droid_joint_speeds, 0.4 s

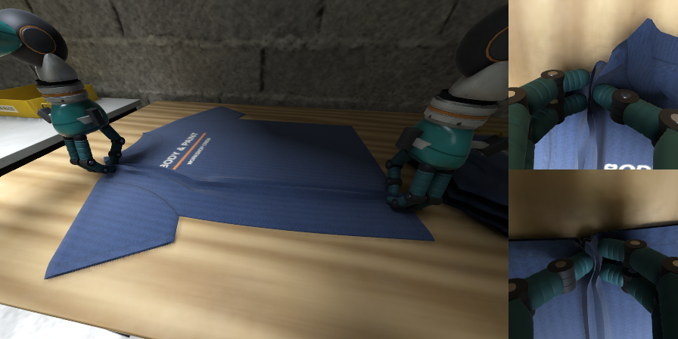R joints 69 61 -76 100 80 -73 -122, 442 -243 15, -2 1 -100, -100 7 2, 3, tips 0 -9 140, 12 11 143, -12 11 143. L joints 64 67 -71 82 -94 73 24, 488 374 16, -1 0 -100, 100 -8 -1, 2, tips 0 9 140, 12 -11 143, -12 -11 143. Torso joints 485. Base. Head 5 38. Camera 194 7 254, 79 7 -62, 9 -100 0

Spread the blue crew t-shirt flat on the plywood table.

[0.00, -0.01, 0.00, -0.01, 0.00, 0.00, 0.00, 0.91, 0.000, -0.025, 0.015, 0.000, 0.018, 0.011, 0.000, 0.017, 0.011, 0.00, -0.01, 0.00, -0.01, 0.00, 0.00, 0.00, 0.91, 0.000, 0.022, 0.014, 0.000, -0.013, 0.010, 0.000, -0.016, 0.009, 0.001, 0.000, 0.000, 0.000, 0.00, 0.00]
